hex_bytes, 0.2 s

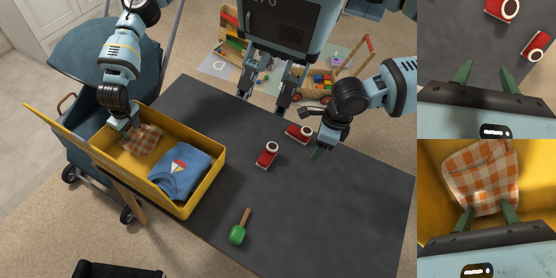R -282 781 573, 4 100 7, -52 8 -85, 58. L 323 655 414, -5 100 -8, 45 9 89, 60. Base. Camera 806, 0 82 57, 100 0 0

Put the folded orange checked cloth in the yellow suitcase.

80C806757800800800784800800800800800800733800800800
